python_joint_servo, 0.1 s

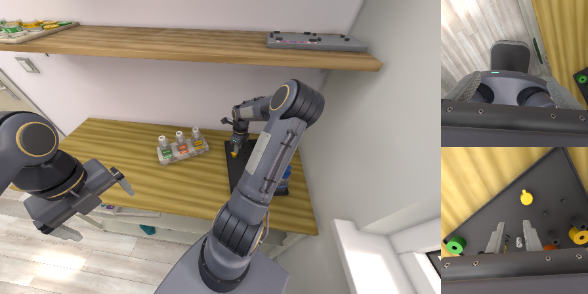R joints 86 21 38 98 -32 53 -43, 275 -569 110, 1 0 -100, 14 -99 0, 28. L joints -58 19 -7 88 -10 89 53, 308 -25 369, 0 0 -100, 0 -100 0, 110. Torso joints 556. Base. Head -54 47. Camera 18 -66 729, 40 -55 -74, -81 -59 0
right.servo_j([1.509, 0.371, 0.670, 1.703, -0.559, 0.923, -0.749])
right.gripper.move(0.028)
left.servo_j([-1.017, 0.329, -0.130, 1.544, -0.175, 1.547, 0.917])
left.gripper.move(0.110)
torso.move(0.556)
base.move(0.000, 0.000, 0.000)
head.move(-0.941, 0.827)

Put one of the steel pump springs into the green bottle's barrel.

right.servo_j([1.685, 0.368, 0.701, 1.770, -0.549, 0.840, -1.027])
left.servo_j([-1.017, 0.329, -0.130, 1.546, -0.176, 1.545, 0.917])
head.move(-0.939, 0.827)
